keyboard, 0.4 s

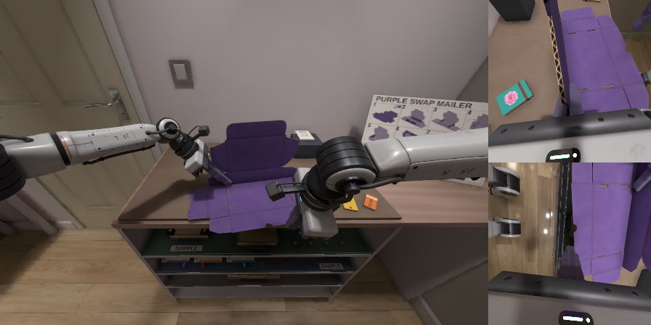R 125 382 251, -4 96 27, 5 -27 96, 0. L -61 399 438, 60 80 9, 16 -1 -99, 3. Base. Camera 435, 0 59 81, 100 0 0

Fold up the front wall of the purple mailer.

R> a25 s9 e1 l3 L> d4 w21 e10 x3
